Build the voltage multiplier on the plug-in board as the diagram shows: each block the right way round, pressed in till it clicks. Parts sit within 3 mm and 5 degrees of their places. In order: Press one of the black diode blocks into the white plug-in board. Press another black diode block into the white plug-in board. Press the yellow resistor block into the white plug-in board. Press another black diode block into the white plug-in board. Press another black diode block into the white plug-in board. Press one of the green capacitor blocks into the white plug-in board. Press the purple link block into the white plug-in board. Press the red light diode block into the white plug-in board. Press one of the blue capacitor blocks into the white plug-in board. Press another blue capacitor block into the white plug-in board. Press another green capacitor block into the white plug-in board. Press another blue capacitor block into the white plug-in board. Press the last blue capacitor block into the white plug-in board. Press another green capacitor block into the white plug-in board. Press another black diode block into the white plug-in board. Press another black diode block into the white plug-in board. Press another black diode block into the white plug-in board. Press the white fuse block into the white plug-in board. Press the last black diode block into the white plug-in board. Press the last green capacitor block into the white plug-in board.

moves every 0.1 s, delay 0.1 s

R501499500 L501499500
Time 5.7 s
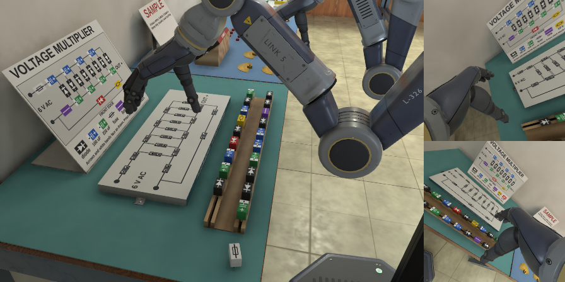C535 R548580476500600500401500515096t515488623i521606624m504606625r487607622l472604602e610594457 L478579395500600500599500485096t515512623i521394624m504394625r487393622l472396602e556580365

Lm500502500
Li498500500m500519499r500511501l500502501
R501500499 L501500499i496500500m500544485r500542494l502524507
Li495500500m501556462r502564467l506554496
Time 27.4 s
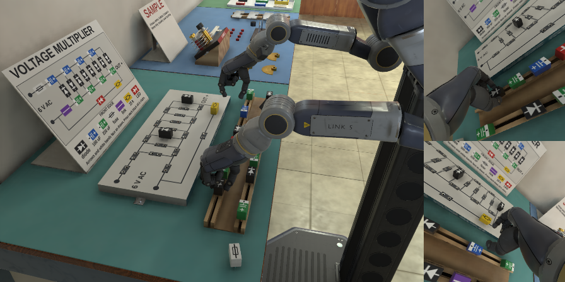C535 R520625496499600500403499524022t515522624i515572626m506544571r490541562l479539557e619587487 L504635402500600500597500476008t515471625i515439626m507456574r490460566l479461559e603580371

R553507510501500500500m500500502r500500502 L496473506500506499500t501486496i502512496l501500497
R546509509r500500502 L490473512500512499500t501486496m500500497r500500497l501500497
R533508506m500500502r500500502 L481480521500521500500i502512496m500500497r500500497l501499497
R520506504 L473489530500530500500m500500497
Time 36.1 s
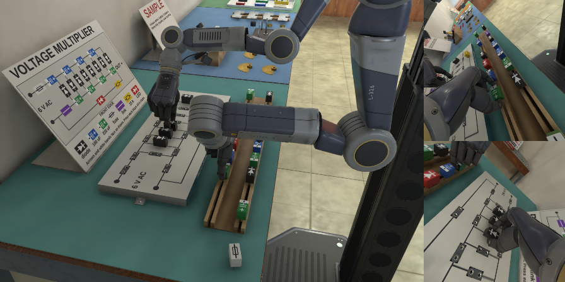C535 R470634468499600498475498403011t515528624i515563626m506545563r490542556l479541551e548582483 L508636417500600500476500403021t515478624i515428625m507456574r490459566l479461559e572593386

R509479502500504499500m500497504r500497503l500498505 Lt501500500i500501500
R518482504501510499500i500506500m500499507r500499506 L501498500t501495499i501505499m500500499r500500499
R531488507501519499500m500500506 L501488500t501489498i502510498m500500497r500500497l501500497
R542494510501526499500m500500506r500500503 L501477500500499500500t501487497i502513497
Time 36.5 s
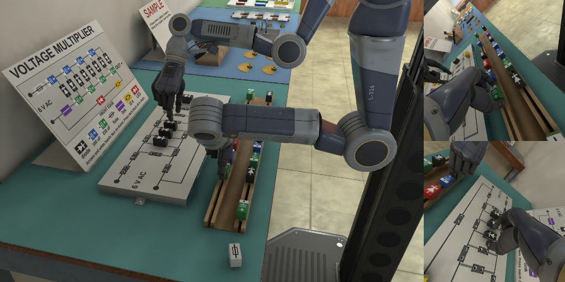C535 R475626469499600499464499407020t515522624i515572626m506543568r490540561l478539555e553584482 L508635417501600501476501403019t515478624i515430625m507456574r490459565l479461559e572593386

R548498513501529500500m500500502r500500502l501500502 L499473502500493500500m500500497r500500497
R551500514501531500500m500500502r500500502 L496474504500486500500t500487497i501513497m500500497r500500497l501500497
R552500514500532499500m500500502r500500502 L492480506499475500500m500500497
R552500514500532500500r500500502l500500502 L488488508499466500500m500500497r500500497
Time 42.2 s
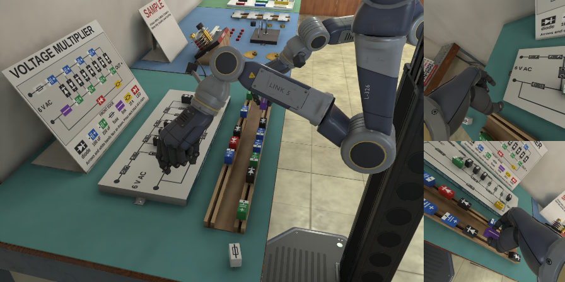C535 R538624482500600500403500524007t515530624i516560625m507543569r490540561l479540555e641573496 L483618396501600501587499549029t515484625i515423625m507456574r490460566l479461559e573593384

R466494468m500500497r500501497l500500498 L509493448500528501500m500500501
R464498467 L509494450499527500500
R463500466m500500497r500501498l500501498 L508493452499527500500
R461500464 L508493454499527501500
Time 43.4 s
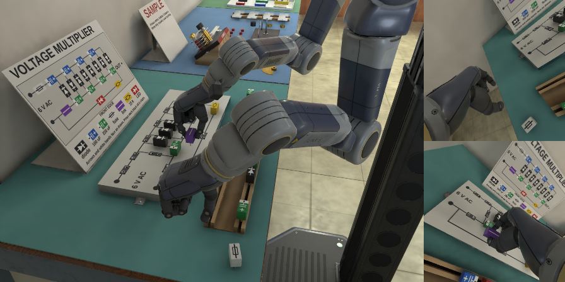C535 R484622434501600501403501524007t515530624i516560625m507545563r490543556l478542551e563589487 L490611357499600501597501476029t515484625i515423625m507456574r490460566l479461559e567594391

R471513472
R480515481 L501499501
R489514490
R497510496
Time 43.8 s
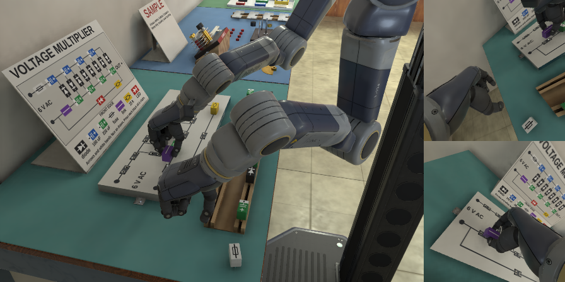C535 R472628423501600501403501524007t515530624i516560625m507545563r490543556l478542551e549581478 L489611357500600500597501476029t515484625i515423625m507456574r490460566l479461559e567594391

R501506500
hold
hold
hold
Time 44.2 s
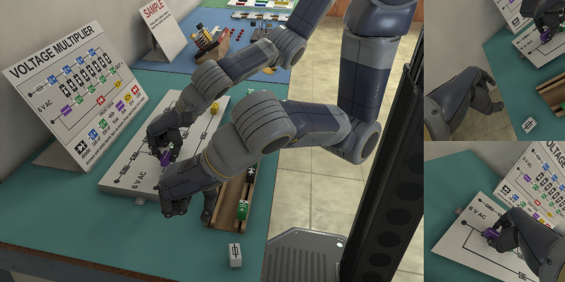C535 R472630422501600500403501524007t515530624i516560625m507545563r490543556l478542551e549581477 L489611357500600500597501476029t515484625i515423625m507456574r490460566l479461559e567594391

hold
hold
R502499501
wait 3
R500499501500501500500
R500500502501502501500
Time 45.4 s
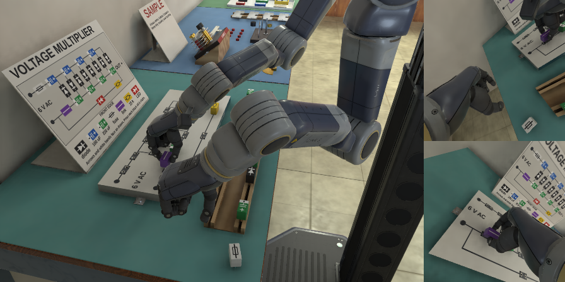C535 R472632423500600501403500526007t515530624i516560625m507545563r490543556l478542551e549581476 L489611357500600501597501476029t515484625i515423625m507456574r490460566l479461559e567594391

R501505501
R501505500
R501505501
R501504501
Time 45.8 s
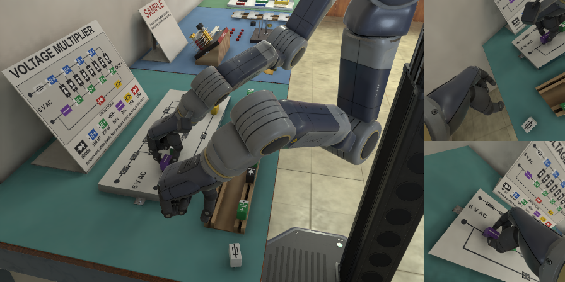C535 R472634423500600501403500526007t516530624i516560625m507545563r490543556l478542551e549581476 L489611357500600500597501476029t515484625i515423625m507456574r490460566l479461559e567594391

R501503501
hold
hold
Rt501510497i501490497
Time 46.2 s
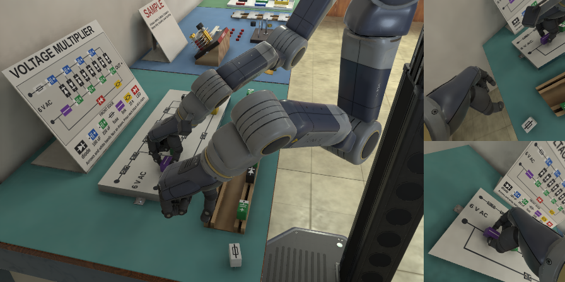C535 R472635423500600501403500526007t516530624i516560625m507545563r490543556l478542551e549581476 L489611357500600501597501476029t515484625i515423625m507456574r490460566l479461559e567594391

R501500501t501504499i501496499
R502499501t500499500i500501500
R502497501t500498500i500502500
R501488501t500497500i500503500
R502479502t500496500i500503500
R508477505t500494500i500509500m500500502r500499502l500499501
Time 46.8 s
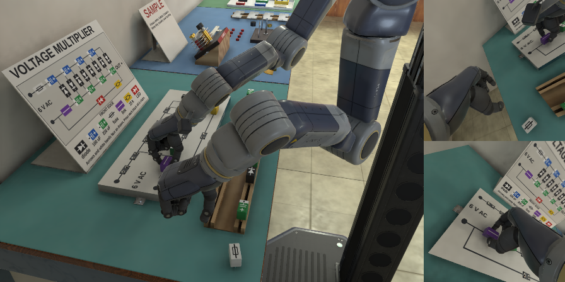C535 R472633423500600501403500526011t516528624i516563625m507545563r490543556l478542551e549581476 L489611357500600501597500476029t515484625i515423625m507456574r490460566l479461559e567594391

R516482509m500498507r500498506l501498505
R527488514m500498508r500498504l500499504
R536493520m499499507r500498507l501499503
R542497524500499501500m499501505l501498503
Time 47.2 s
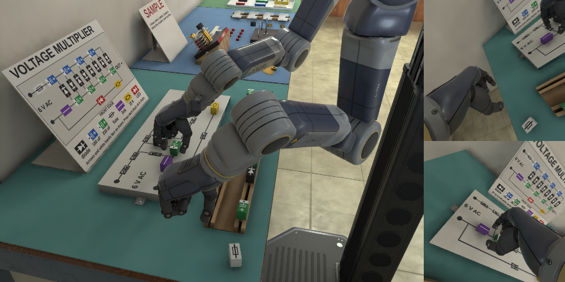C535 R478625426500600500403500526019t515523624i516571625m507543568r490541560l478540554e554585480 L489611357500600501597501476029t515484625i515423625m507456574r490460566l479461559e567594391

R545500526t500499501r500499505l501498503
R547503526i499500500
R546505525501499499500m500500501l500500501
R542507523m500500501l500501501
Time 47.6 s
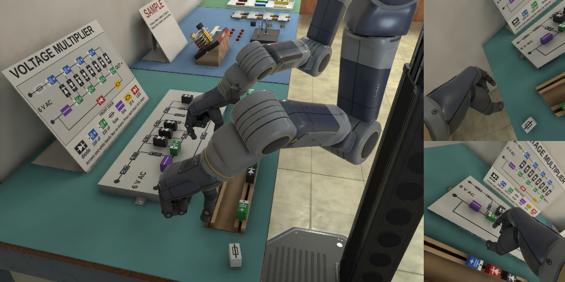C535 R498625437499600500403499525021t515521624i516572625m506543573r490540565l479538558e573592489 L489611357500600501597501476029t515484625i515423625m507456574r490460566l479461559e567594391

R536509520500499500500
R526508515l501501501
R517506510
R509503505
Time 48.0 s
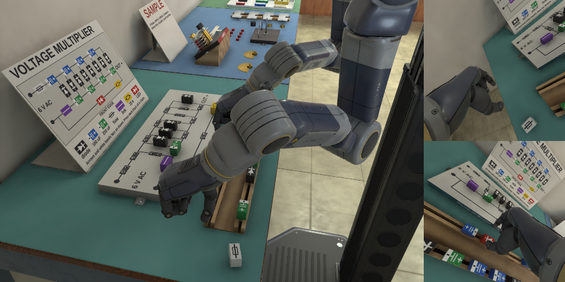C535 R513628446499600500403499524021t515521625i515572625m506543574r490540566l478539559e594594494 L490611357500600501597501476029t515484625i515423625m507456574r490460566l479461559e567594391

Rl500500501
hold
hold
hold
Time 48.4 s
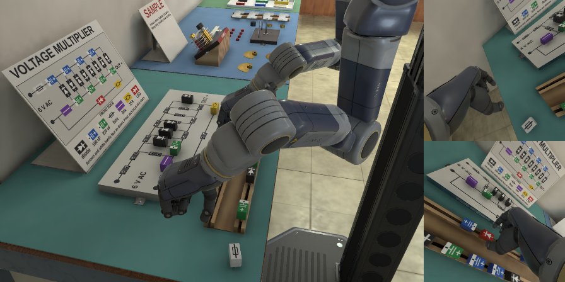C535 R515629447500600500403499524021t515521625i515572625m506543574r490540566l479539560e597593494 L489611357500600500597500476029t515484625i515423625m507456574r490460566l479461559e567594391

hold
R501506499t500506500i500495500
R501513498
R501514499t499506500i500495500
R501512500t499506500i500495500
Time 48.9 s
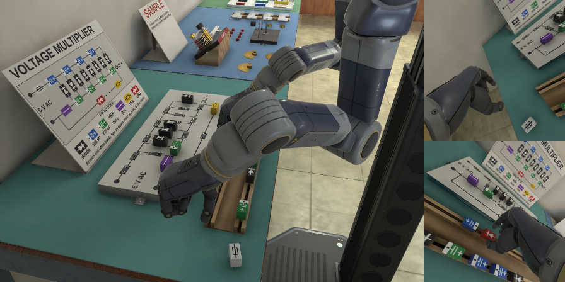C535 R515632446500600500403500524016t515525625i515569625m506543574r490540566l479539560e597593494 L489611357500600500597501476029t515484625i515423625m507456574r490460566l479461559e567594391

R501508501t500505500i500495500
R501504501t500505500i500495500
Rt500505500i500494500
Rt500502499i500498499
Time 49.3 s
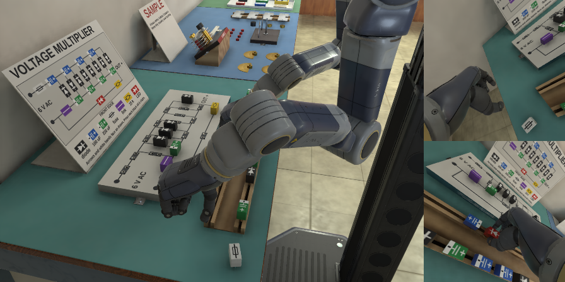C535 R515636446500600500403500524008t515531625i515564626m506543574r490540566l479539560e598593495 L489611357500600500597501476029t515484625i515423625m507456574r490460566l479461559e567594391

Rt501506498i501494498m500500499r500500499l500500499
R501498500t501512496i502489496m500500497r500500497l501500497
R501488500t501515495i502487496
R500478501m500500497r500500497
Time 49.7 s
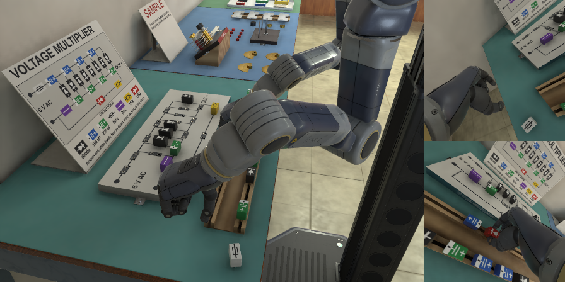C535 R515635446500600500403500524006t515532624i515563625m506544572r490540564l479539558e598593495 L489611357500600500597500476029t515484625i515423625m507456574r490460566l479461559e567594391

R496473504i502487496m500500497r500500497l501500497
R489474508t501513496m500500497
R477480515m500500497r500500497
R469489520500500499500m500500497r500501497l500500498
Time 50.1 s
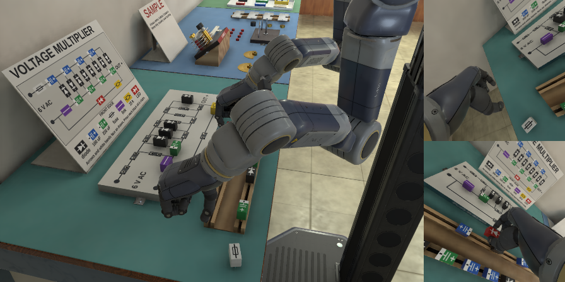C535 R511624449500600500403499524005t515533624i516563625m506544569r490540561l479539555e594594494 L489611357500600500597501476029t515484625i515423625m507456574r490460566l479461559e567594391

R467501521
R470510520t502513496m500500497r500501497l500501498
R479514515
R487515509
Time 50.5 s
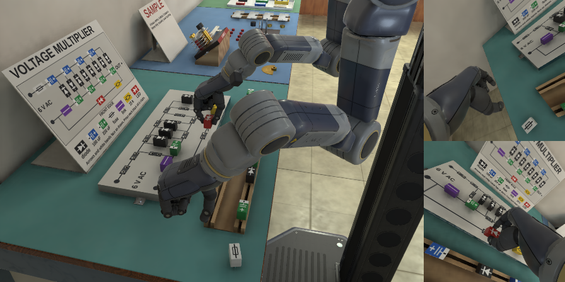C535 R497626457501600500403501524005t515533624i516563625m506544565r490541558l479540553e587594492 L489611357500600500597501476029t515484625i515423625m507456574r490460566l479461559e567594391

R494511505m500501498r500501499l500501499
R499507502
hold
Rr500501499l500501499
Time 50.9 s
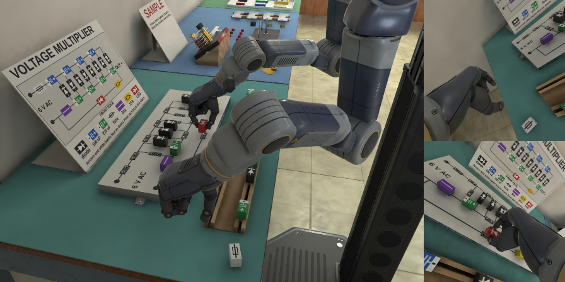C535 R494630459501600500403501524006t515533624i516563625m506545563r490541557l478541551e587594492 L489611357500600500597501476029t515484625i515423625m507456574r490460566l479461559e567594391

hold
hold
R502500500500500501500
R502501499501500503500
R502502499501500503500
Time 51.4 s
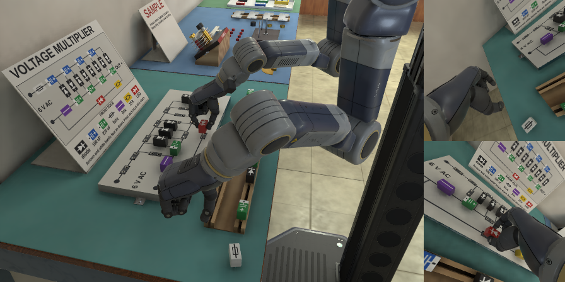C535 R495630459499600501403499524006t515533624i516563625m506545563r490542556l478542551e587594492 L489611357500600500597500476029t515484625i515423625m507456574r490460566l479461559e567594391

R502504499
R501505500
R501505501
R501505501
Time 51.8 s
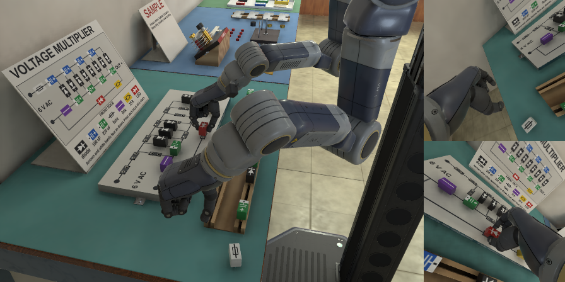C535 R495632459497600501403497524006t515533624i516563625m506545563r490542556l478542551e589594492 L489611357500600500597501476029t515484625i515423625m507456574r490460566l479461559e567594391

R501506500
R501505500
R501504500
R501503501
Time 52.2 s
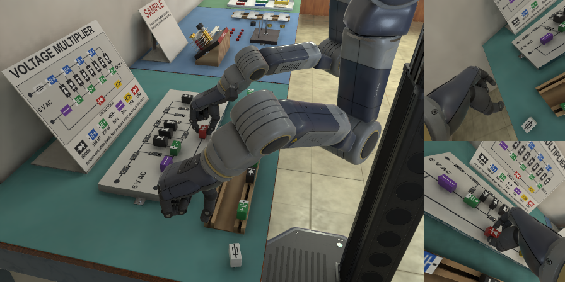C535 R495635459497600501403497524006t515533624i516563625m506545563r490542556l478542551e589594492 L489611357500600500597501476029t515484625i515423625m507456574r490460566l479461559e567594391

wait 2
R501501500t501509497i501490497r499501500
R501500500t500503499i500497499r500501500
Rt500499500i500501500r500499500
R501497500t500498500i500502500r500499500
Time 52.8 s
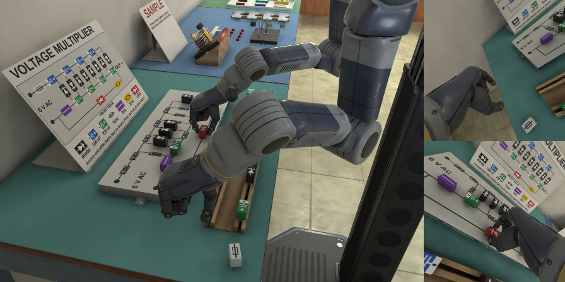C535 R495635459497600501403497524006t515532624i515563625m506545563r490543556l478542551e589594492 L489611357500600500597500476029t515484625i515423625m507456574r490460566l479461559e567594391

R502489500t500497500i500503500
R503480500t500496500i500504500
R509478500t500492500i500507500m500498503r500500503l500498504
R518481500t500493500m500498507r500499503l500499503
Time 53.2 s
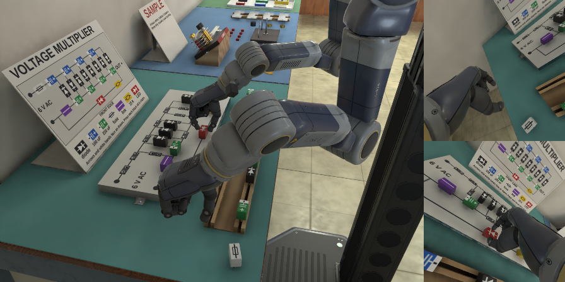C535 R495630459497600501403497524011t515529624i515567625m506545563r490542556l478542551e589594492 L489611357500600500597501476029t515484625i515423625m507456574r490460566l479461559e567594391

R532488500500500499500t500494500i500503500m500499509r500499507l501498506
R544494499499500498500l501499503
R550499499m500501504l500500502
R553504498r500500502l500500502
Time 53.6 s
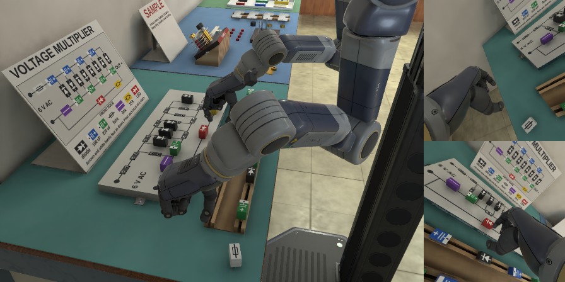C535 R508625458499600500403499524020t515522624i515572625m506543572r490540562l479539556e599593493 L489611357500600501597500476029t515484625i515423625m507456574r490460566l479461559e567594391

R550508498500500499500m500500502r500500502l501499502
R543509499r500500502l501499503
R531507499r500500502
R520505499
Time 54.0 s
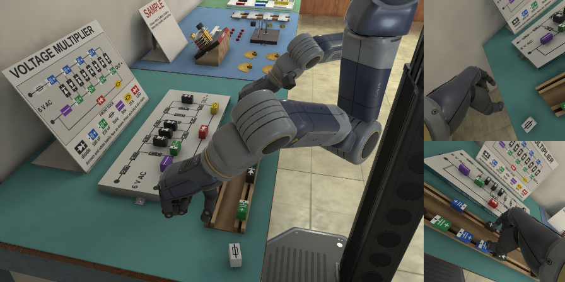C535 R530627457499600500403499524021t515522624i515572625m506543574r490540565l479539558e619587497 L490611357500600500597501476029t515484625i515423625m507456574r490460566l479461559e567594391

R510503500
hold
hold
hold
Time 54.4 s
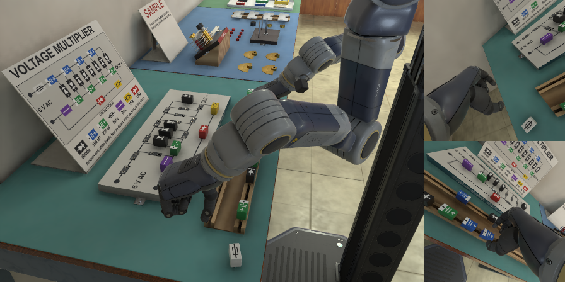C535 R535629457500600500403500524021t515522624i515572625m506543574r490540566l479539559e624585498 L489611357500600500597501476029t515484625i515423625m507456574r490460566l479461559e567594391

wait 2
R500500499
hold
R501500500
hold
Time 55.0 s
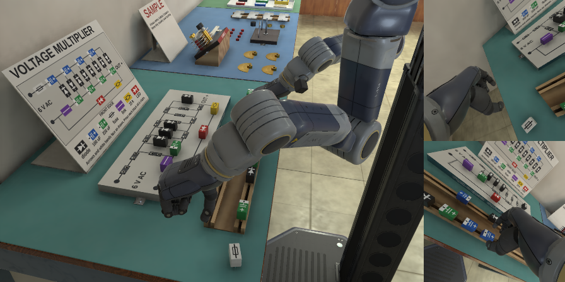C535 R535629457500600500403500524021t515522624i515572625m506543574r490540566l479539559e623585498 L489611357500600500597501476029t515484625i515423625m507456574r490460566l479461559e567594391

hold
R500506501t501504500i500496500 L503501508499505499500
R500513501i500495500 L506504518499511499500
R501514501 L510507531500519500500
R501511501t500503500i500495500 L513510542500526500500
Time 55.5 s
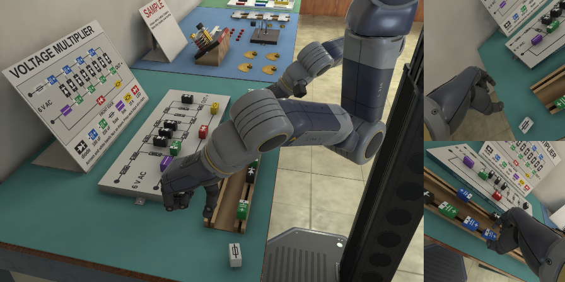C535 R535633457500600500403500524016t515525624i515568625m506543574r490540566l479539559e624585498 L491613363501600500594499465029t515484625i515423625m507456574r490460566l479461559e569594391

R501507500t500503500i500495500 L515511549500529500500
R501504500t500503500i500495500 L516511553500531500500
Rt500503500i500495500 L516512553500532500500
Rt499503500i500495500 L516512553501532500500
